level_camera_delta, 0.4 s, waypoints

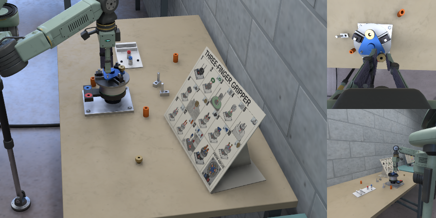R -174 960 1606, 0 100 0, 21 0 -98, 22. Base. Camera 1139, 1 58 81, 100 -3 0

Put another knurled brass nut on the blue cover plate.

R500509500500477500490 B500500500
